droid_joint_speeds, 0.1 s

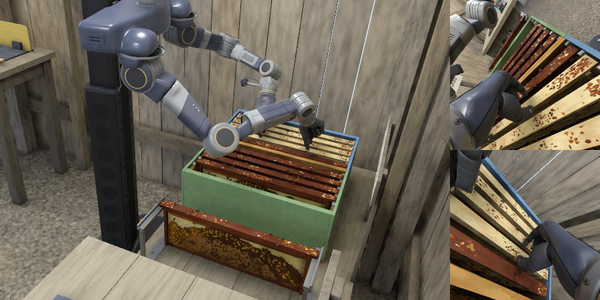R joints 4 57 -50 57 59 -61 -47, 610 62 199, 22 0 -98, 23 97 5, 13, tips 15 27 124, 15 66 125, 6 44 74, -10 40 66, -22 39 60. L joints 55 68 -95 96 100 -60 -74, 433 103 198, 19 -10 -98, 23 97 -5, 12, tips 15 -27 124, 15 -66 125, 6 -43 74, -10 -40 66, -21 -39 60. Torso joints 553. Base. Camera 477 -1337 983, -11 85 -52, 99 16 6

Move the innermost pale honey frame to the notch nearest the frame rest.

[0.01, -0.07, -0.01, -0.02, -0.02, 0.06, -0.05, 0.87, 0.000, 0.000, 0.000, 0.000, 0.000, 0.000, 0.000, 0.000, 0.000, 0.000, 0.000, 0.000, 0.000, 0.000, 0.000, 0.00, -0.09, -0.05, -0.06, -0.05, 0.03, -0.07, 0.87, 0.000, 0.000, 0.000, 0.000, 0.000, 0.000, 0.000, 0.000, 0.000, 0.000, 0.000, 0.000, 0.000, 0.000, 0.000, -0.001, 0.000, 0.000, 0.00]
